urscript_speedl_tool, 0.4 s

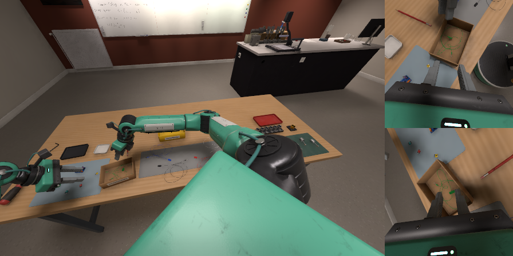R -377 574 370, -46 86 -21, 14 31 94, 27. L -489 537 251, 43 81 40, 58 9 -81, 40. Camera 687, 0 71 71, 100 0 0

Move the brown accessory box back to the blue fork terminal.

speedl(in_tool([0.013, 0.012, -0.005, -0.01, 0.10, -0.68]), a=5) # right
rq_move(194) # right
speedl(in_tool([-0.025, -0.002, -0.066, 0.06, 0.02, -0.27]), a=5) # left
rq_move(153) # left
